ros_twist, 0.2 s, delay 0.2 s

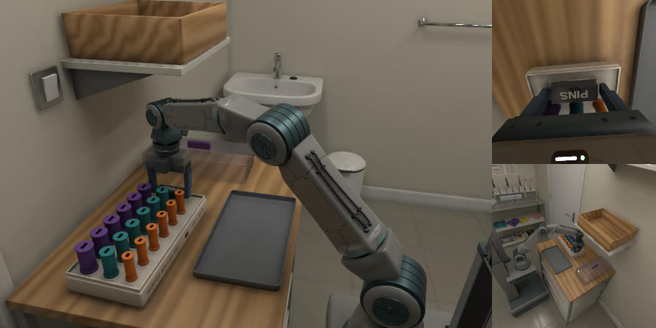R 621 -234 895, 0 0 -100, -100 5 0, 90. Base. Camera 234 599 1450, 18 -87 -46, -98 -21 1

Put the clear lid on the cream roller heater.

twist: {linear: {x: 0.002, y: -0.015, z: 0.099}, angular: {x: 0.00, y: 0.00, z: 0.00}}
gripper: {position: 0.090}
cmd_vel: {linear: {x: 0.000, y: 0.000}, angular: {z: 0.00}}
